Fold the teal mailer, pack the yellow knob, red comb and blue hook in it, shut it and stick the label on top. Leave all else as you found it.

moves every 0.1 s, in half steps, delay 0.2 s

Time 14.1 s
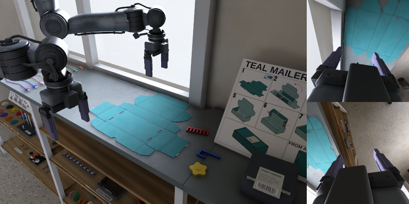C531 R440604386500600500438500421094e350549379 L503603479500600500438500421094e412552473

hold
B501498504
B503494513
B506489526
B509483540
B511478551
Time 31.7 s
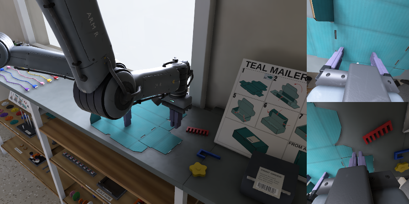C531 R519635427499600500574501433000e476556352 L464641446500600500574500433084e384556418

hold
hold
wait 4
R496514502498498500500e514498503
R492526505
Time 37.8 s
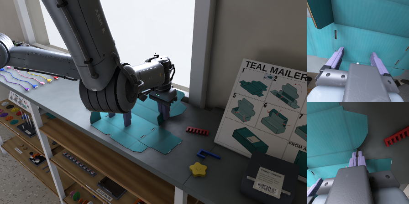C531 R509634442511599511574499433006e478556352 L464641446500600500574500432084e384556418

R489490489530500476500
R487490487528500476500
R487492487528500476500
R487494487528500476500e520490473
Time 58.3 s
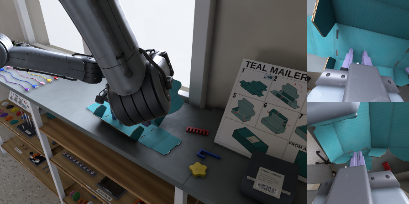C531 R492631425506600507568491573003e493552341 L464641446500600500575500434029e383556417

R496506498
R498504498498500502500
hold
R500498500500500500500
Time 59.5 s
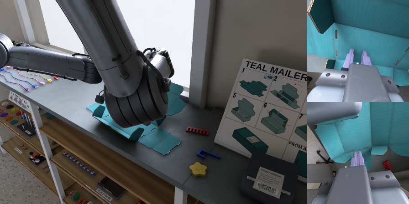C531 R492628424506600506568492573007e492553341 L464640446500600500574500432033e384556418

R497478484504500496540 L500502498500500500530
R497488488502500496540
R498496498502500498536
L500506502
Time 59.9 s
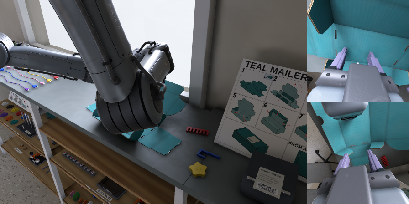C531 R491622421508599509567488573065e489554337 L465640445500600500573500432066e384556418

L500512500
L496514498
L494520498
L492520497
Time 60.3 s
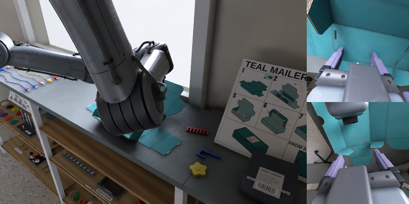C531 R491622421509599510567487573094e490553336 L465641446500600500573500432084e384556418

R500502498
hold
hold
R500514502
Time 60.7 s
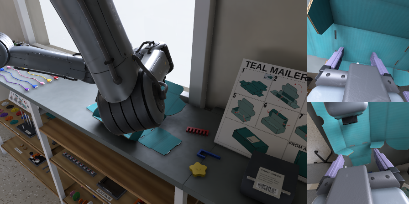C531 R491622421509599510567487573094e490553336 L465641446500600500573500432084e384556418

R502528504498502500500
R510524507
R513512511
R515512515
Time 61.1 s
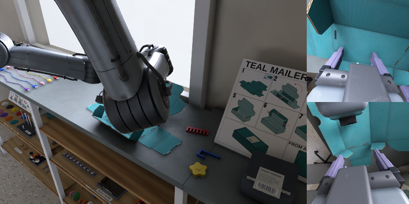C531 R492625422509599509568487573094e492553336 L465641446500600500573500432084e384556418

R515514515
R515516515
R515516513502500498500
R510518507496500504500
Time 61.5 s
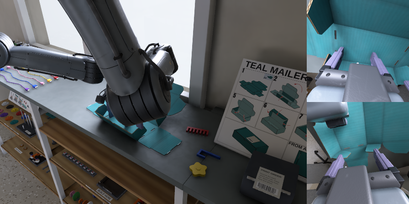C531 R496626426508599508568489573093e493552341 L465641446500600500573500432084e384556418

R502520498489500509490
R496518494491500507500
R493516489498500502479
R489516483500498498500
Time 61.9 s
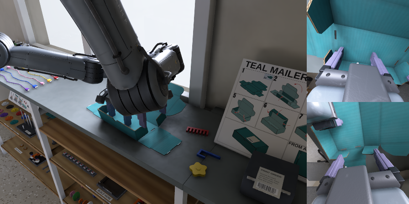C531 R498627429503600503568496573094e492552348 L465641446500600500573500432084e384556418

R486518479500498498486
R483518481500500500500
R483520481500500502490
R483520483498498502500
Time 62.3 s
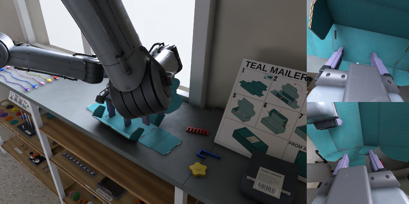C531 R498627428506600506568491573062e493552345 L465641446500600500573500432084e384556418

R485520485498500502500
R487518487
R489518487
hold
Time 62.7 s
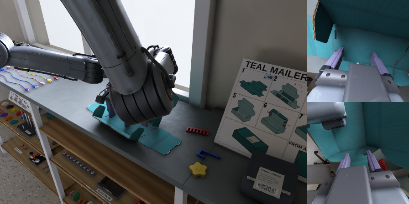C531 R495628426508599508568489572052e494552341 L465641446500600500573500432084e384556418

R493516491
R494516494498498502500
hold
hold
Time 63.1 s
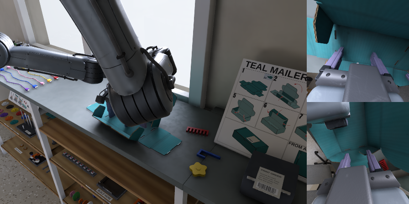C531 R494628425508599508568489572052e494552341 L465641446500600500573500432084e384556418

R498510494487500511500
R501504492476500520505
R498504494474500522500e447508584
R498500500479500518500e434506579
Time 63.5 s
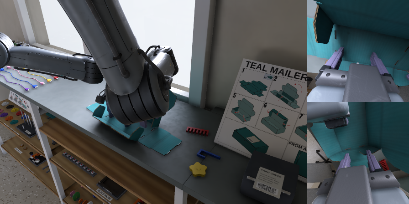C531 R495627425504600504568494573052e492553342 L465641446500600500573500432084e384556418

R492502493481500519521e406508569
R481506483485498515500e412506545
R474510474489498511516e444504518
R478512474494498506500e470504496
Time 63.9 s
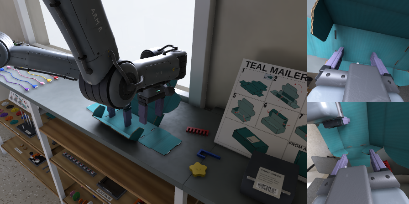C531 R495625426492599491568512572072e476554359 L465641446500600500573500432084e384556418

R480514476496500502505e483506483
R483512481e491504487
R493512489498500502500e505502490
R500516494506500494500e540504453
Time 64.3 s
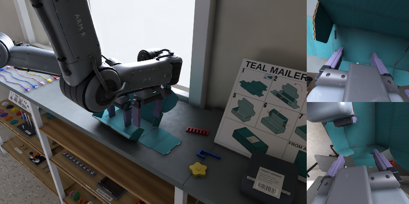C531 R492625422491599490568514572090e467556359 L465641446500600500573500432084e384556418

R497522492515500485500e573504409
R495522490513498489500e560500428
R496518494e526498476
R496516504502500502500e521498494
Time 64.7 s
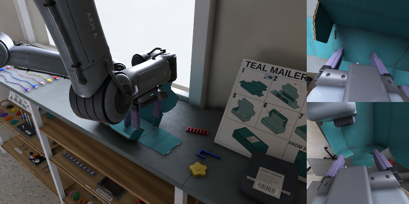C531 R492626422500600498568502573090e475556348 L465641446500600500573500432084e384556418

R500516504504500498500e527496488
Re523498488
hold
hold
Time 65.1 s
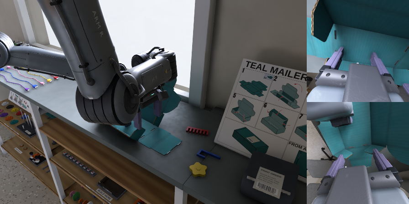C531 R494626424501600500568499573090e478556345 L465641446500600500573500432084e384556418

R494518494500500502485
R496520494498500502471
R494522494498500502500
R493524491498500502460
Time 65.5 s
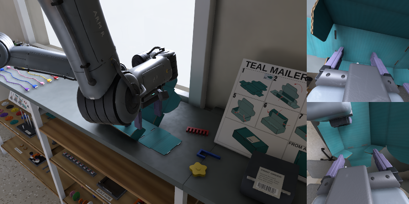C531 R494626424501600501568499573090e479556345 L465641446500600500573500432084e384556418

R493524491498500504467
R492524493498500504469
R492522495
R492518495
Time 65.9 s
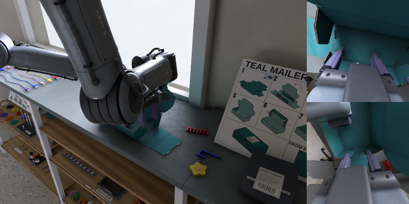C531 R494628424501600501568499573044e480556345 L465641446500600500573500432084e384556418

hold
hold
R490520495498500502488
R488524497498500502478
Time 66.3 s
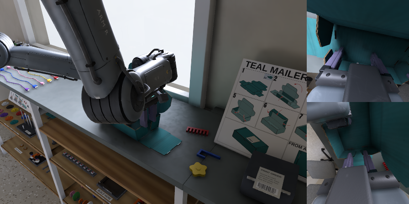C531 R493629424501600500568499573034e481556345 L465641446500600500573500432084e384556418

R490522497
R492518497
R492518495
hold
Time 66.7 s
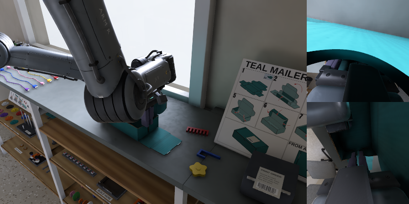C531 R492630425500600500568500573011e482556346 L465641446500600500573500432084e384556418

hold
R494516496500500500503 L494518498
R496514494500500500503 L500500500
R500510494500500502503 L504480502500500500465
R502508494500500502503 L506452506
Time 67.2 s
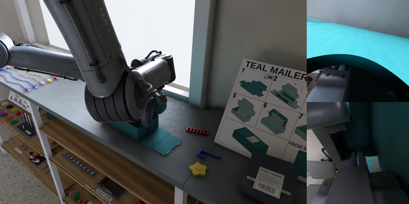C531 R492631425501600500568500573010e482555346 L465641446500600500573500432084e384556418

R506508494498500500497 L497438510500500500460
R506508494498500500500 L484446521500500500460
L469460536500500500460
L458480551500500500460
